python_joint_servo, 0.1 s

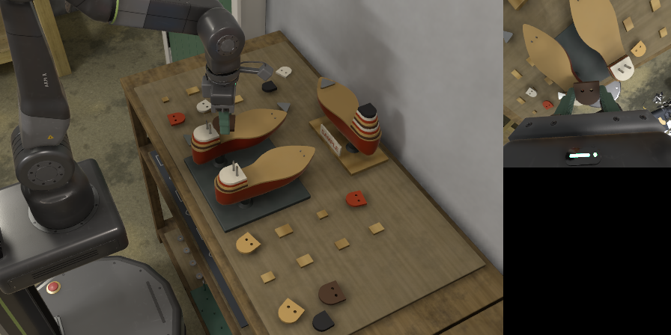R joints 5 17 95 0 68 24, 446 -99 1068, 0 -1 -100, -48 -88 0, 46. Torso joints 467. Base. Camera 106 -909 1919, 29 59 -76, 90 -44 0
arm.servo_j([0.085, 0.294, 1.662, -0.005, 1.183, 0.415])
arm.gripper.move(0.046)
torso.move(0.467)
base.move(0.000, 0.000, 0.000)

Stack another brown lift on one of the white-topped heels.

arm.servo_j([-0.003, 0.248, 1.726, 0.001, 1.166, 0.169])
arm.gripper.move(0.035)
